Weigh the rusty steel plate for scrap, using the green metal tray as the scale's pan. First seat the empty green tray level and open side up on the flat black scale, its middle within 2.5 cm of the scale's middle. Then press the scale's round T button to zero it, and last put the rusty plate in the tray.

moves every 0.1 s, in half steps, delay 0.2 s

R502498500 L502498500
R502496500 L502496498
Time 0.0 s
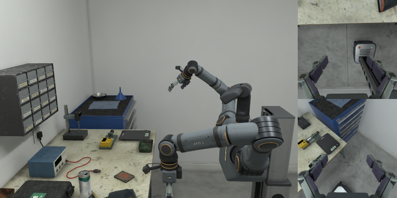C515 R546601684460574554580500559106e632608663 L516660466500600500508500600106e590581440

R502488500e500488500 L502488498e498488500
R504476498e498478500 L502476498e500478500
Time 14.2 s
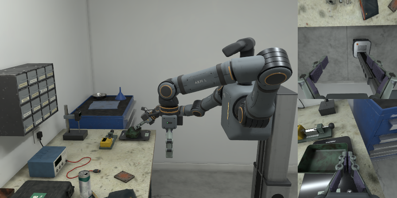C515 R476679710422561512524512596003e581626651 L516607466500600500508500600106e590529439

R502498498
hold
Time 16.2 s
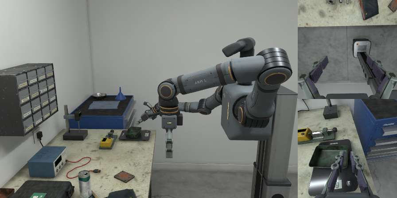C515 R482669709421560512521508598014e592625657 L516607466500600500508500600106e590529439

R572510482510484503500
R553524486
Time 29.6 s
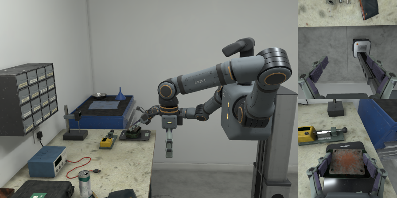C515 R469673694424562519524500597090e586632648 L516607466500600500508500600106e590529439

hold
hold
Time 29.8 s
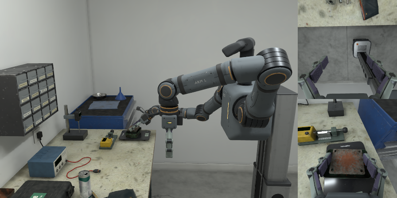C515 R469673694424562519524500597090e586632648 L516607466500600500508500600106e590529439

R504498498
R504502498
R504506498
R502506498
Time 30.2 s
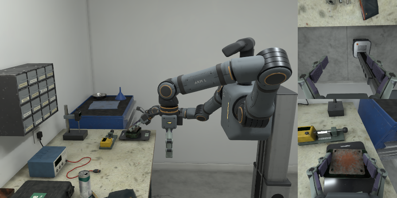C515 R469673694424562519524500597090e586633648 L516607466500600500508500600106e590529439

R502506498
R504506498
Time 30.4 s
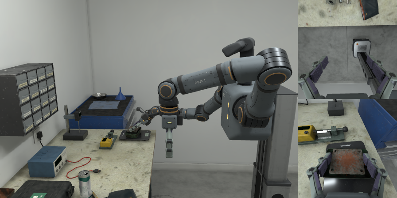C515 R469674694424562519524500597090e586633648 L516607466500600500508500600106e590529439

R504508498500498502500
R504508498
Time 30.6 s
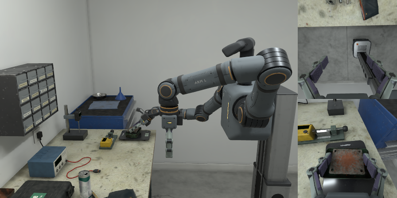C515 R469675694424562519524500597090e586633647 L516607466500600500508500600106e590529439

R504508498
R504506498
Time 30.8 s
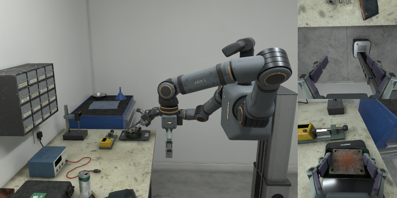C515 R469677694424562519524500597090e586633647 L516607466500600500508500600106e590529439

R504506496
R502508496
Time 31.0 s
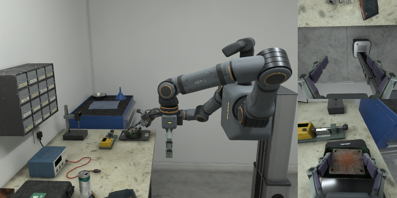C515 R469678694423562518523500597090e585633647 L516607466500600500508500600106e590529439

R502508498
R504508498
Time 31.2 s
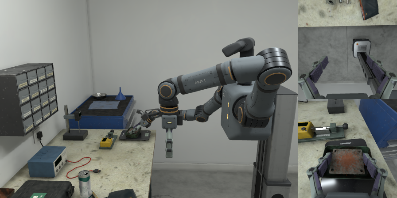C515 R469679694423562518523500597090e585634647 L516607466500600500508500600106e590529439

R504506498
R504506498
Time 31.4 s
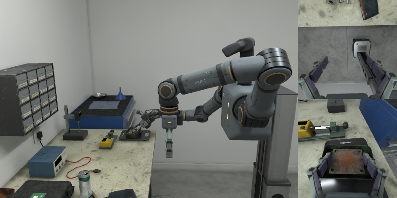C515 R469680694423562518523500597090e585634646 L516607466500600500508500600106e590529439

R504506498
R504506498
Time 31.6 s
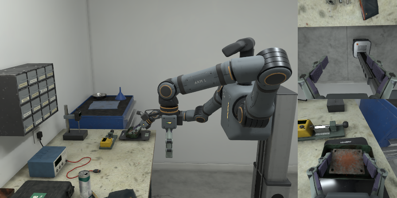C515 R469681694423562518523500597090e585634646 L516607466500600500508500600106e590529439

R504506498
R504506498
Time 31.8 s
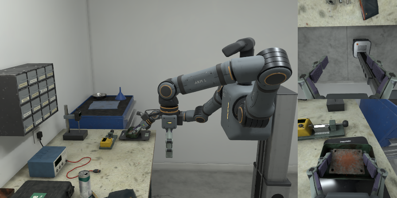C515 R469682694423562518523500597090e584634645 L516607466500600500508500600106e590529439

R504506498
R504494498
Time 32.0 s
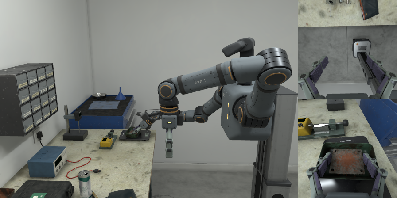C515 R469683694423562518523500597090e584634645 L516607466500600500508500600106e590529439

hold
hold
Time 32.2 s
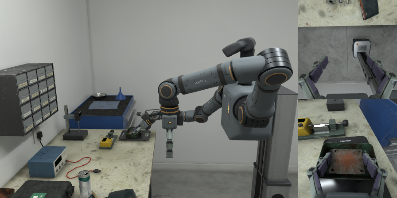C515 R469683694423561518523500597090e583634645 L516607466500600500508500600106e590529439

hold
hold
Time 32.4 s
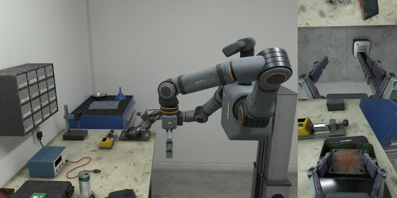C515 R469683694423562518523500597090e584634645 L516607466500600500508500600106e590529439

hold
R502496500500500500510
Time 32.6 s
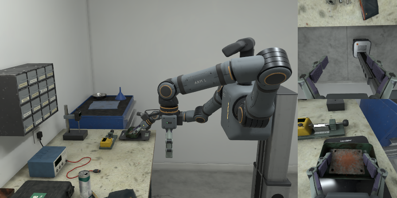C515 R469683694423562518523500597090e584634645 L516607466500600500508500600106e590529439

R502496500500500500505
hold
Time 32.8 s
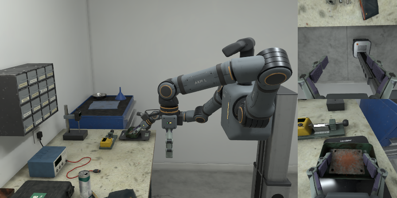C515 R469683694423562518523500597090e584634645 L516607466500600500508500600106e590529439

hold
hold
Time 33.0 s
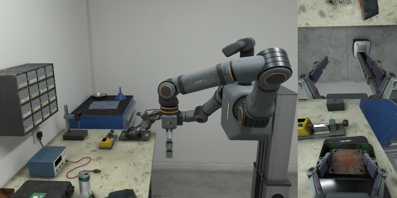C515 R469683694423561518523500597092e584634645 L516607466500600500508500600106e590529439

R506488497
R510474497
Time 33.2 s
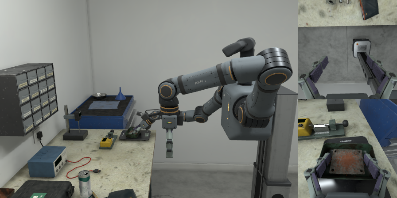C515 R469682694423562518523500597095e584634645 L516607466500600500508500600106e590529439

R518446498
R526424499500498500511
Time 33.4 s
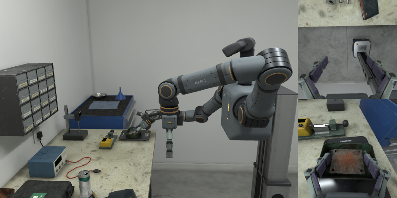C515 R469682694423562518523500597095e584634645 L516607466500600500508500600106e590529439

R547414507500490500500
R568414516500482500500
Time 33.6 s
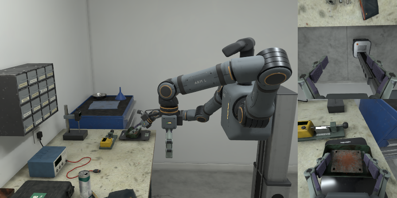C515 R471678694423562518524500597095e586634647 L516607466500600500508500600106e590529439

R587420526500476500500
R592424530500472500500
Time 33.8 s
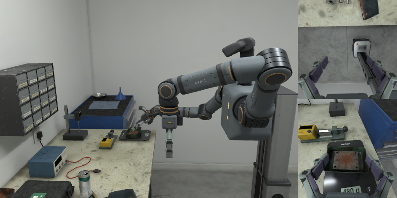C515 R474670694423562517521500598106e591632651 L516607466500600500508500600106e590529439

R581436525500474500500
R565448519500480500500
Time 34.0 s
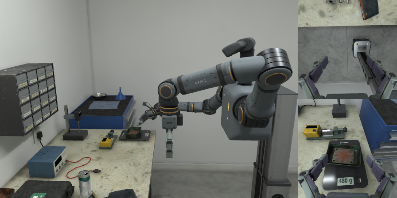C515 R482664697422562512515500599106e600626658 L516607466500600500508500600106e590529439

R539466510500488500500
hold
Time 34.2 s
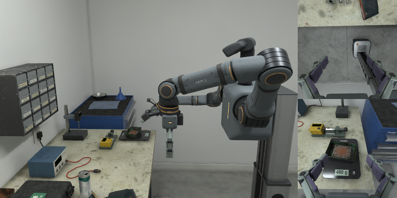C515 R489658699422562506507500600106e607615665 L516607466500600500508500600106e590529439

hold
hold
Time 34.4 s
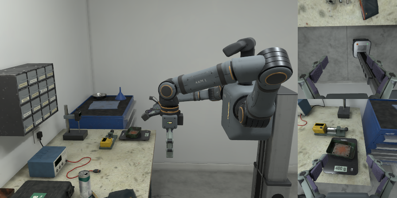C515 R492656700421562503504500600106e611606668 L516607466500600500508500600106e590529439

hold
hold
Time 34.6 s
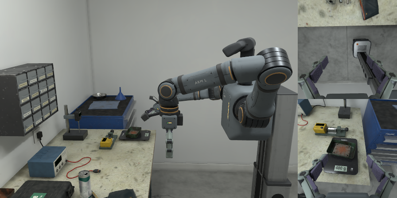C515 R492656700421562503503500600106e611605669 L516607466500600500508500600106e590529439

hold
hold
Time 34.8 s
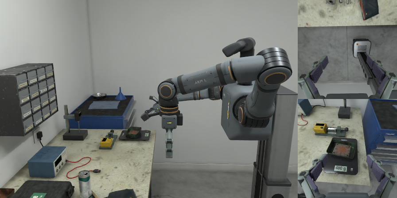C515 R492656700421562503503500600106e611605669 L516607466500600500508500600106e590529439

R506496499
hold
hold
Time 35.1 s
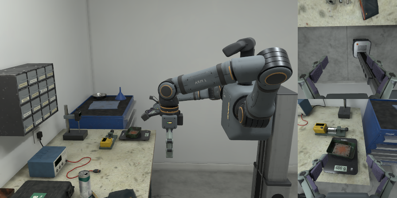C515 R492656700421562503503500600106e611605669 L516607466500600500508500600106e590529439

R504498500
hold
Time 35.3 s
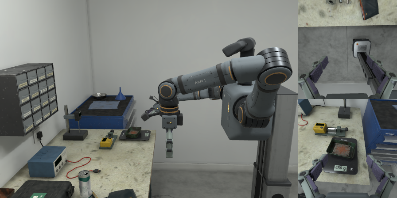C515 R492656700422562503503500600106e611604669 L516607466500600500508500600106e590529439

hold
hold
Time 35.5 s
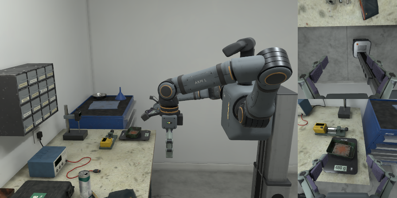C515 R492656700421562503503500600106e611604669 L516607466500600500508500600106e590529439

R504496498
hold
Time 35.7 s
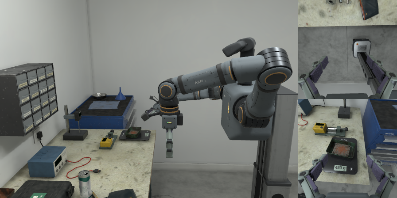C515 R492656700421562503503500600106e611604669 L516607466500600500508500600106e590529439

hold
hold
hold
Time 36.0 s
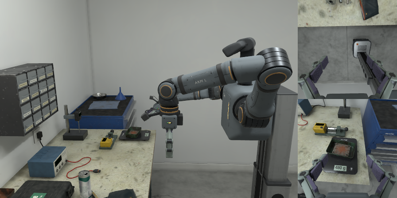C515 R492656700421562503503500600106e611604669 L516607466500600500508500600106e590529439

hold
hold
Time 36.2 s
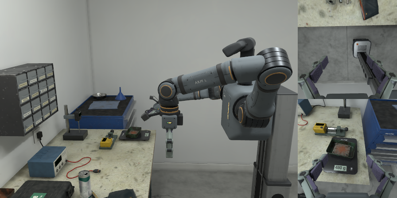C515 R492656700421562503503500600106e611604669 L516607466500600500508500600106e590529439

hold
hold
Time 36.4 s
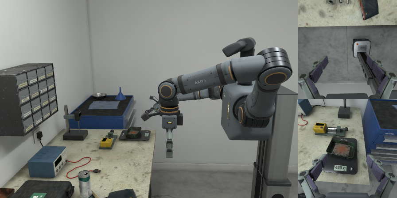C515 R492656700421562503503500600106e611604669 L516607466500600500508500600106e590529439

hold
hold
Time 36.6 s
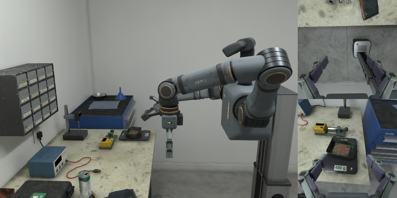C515 R492656700421562503503500600106e611604669 L516607466500600500508500600106e590529439

hold
hold
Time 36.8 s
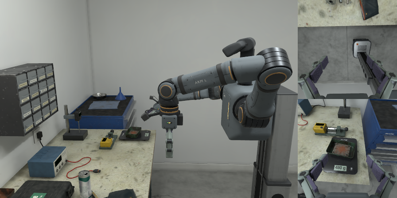C515 R492656700421562503503500600106e611604669 L516607466500600500508500600106e590529439

done
